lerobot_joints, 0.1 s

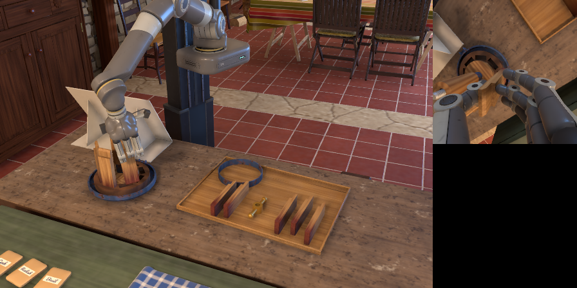R joints 63 59 -13 67 -13 81 -75, 267 -592 201, -10 21 -97, 90 -39 -18, 14, tips 0 -45 176, 30 4 174, 0 -8 167, -30 4 174. Torso joints 933. Base. Camera 1410 -1296 957, -62 61 -49, 71 71 -2
{"j1.pos": 62.7, "j2.pos": 59.1, "j3.pos": -13.2, "j4.pos": 67.4, "j5.pos": -12.7, "j6.pos": 80.8, "j7.pos": -75.1, "grip.pos": 9, "thumb_x.pos": 0.0, "thumb_y.pos": -44.8, "thumb_z.pos": 176.3, "index_x.pos": 30.3, "index_y.pos": 4.3, "index_z.pos": 174.1, "middle_x.pos": 0.0, "middle_y.pos": -8.0, "middle_z.pos": 166.5, "ring_x.pos": -30.3, "ring_y.pos": 3.7, "ring_z.pos": 173.8, "t1.pos": 932.9, "forward.pos": 0.0, "left.pos": 0.0, "turn_left.pos": 0.0}

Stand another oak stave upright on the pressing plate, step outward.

{"j1.pos": 63.7, "j2.pos": 58.2, "j3.pos": -13.1, "j4.pos": 71.2, "j5.pos": -11.8, "j6.pos": 77.0, "j7.pos": -75.6, "grip.pos": 0, "thumb_x.pos": 0.0, "thumb_y.pos": -42.6, "thumb_z.pos": 176.1, "index_x.pos": 30.3, "index_y.pos": 4.9, "index_z.pos": 174.8, "middle_x.pos": 0.0, "middle_y.pos": -11.9, "middle_z.pos": 164.0, "ring_x.pos": -30.3, "ring_y.pos": 3.4, "ring_z.pos": 173.7, "t1.pos": 933.0, "forward.pos": 0.0, "left.pos": 0.0, "turn_left.pos": 0.0}
